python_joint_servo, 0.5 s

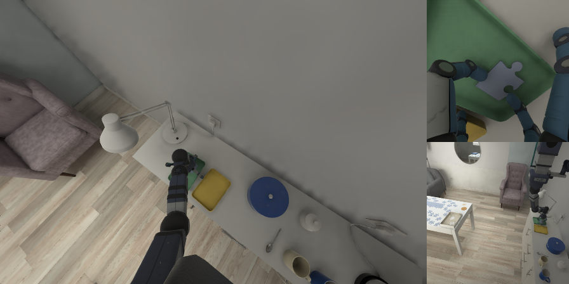R joints -39 17 64 0 -79 44, 309 249 70, 2 2 -100, 100 -8 2, 47, tips 0 -32 133, 102 0 138, 0 31 132, -103 0 138. Torso joints 533. Base. Camera 247 31 926, 30 20 -93, 56 -83 0
arm.servo_j([-0.677, 0.296, 1.119, 0.000, -1.386, 0.761])
arm.gripper.move(0.047)
arm.move_thumb(0.000, -0.032, 0.133)
arm.move_index(0.102, 0.000, 0.138)
arm.move_middle(0.000, 0.031, 0.132)
arm.move_ring(-0.103, 0.000, 0.138)
torso.move(0.533)
base.move(0.000, 0.000, 0.000)

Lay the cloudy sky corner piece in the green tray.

arm.servo_j([-0.696, 0.009, 1.577, -0.007, -1.231, 0.716])
arm.gripper.move(0.057)
arm.move_thumb(0.000, -0.037, 0.139)
arm.move_index(0.114, 0.000, 0.130)
arm.move_middle(0.000, 0.037, 0.138)
arm.move_ring(-0.113, 0.000, 0.130)
